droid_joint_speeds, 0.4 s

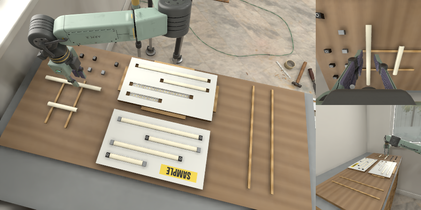R joints -35 108 88 100 72 89 20, 708 -146 81, 0 0 -100, 100 8 0, 30. Torso joints 590. Base. Camera 971 246 737, -36 -9 -93, -31 95 3

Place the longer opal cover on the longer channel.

[0.20, -0.08, 0.13, -0.06, 0.10, -0.10, -0.11, 0.75, 0.000, 0.000, 0.000, 0.000]
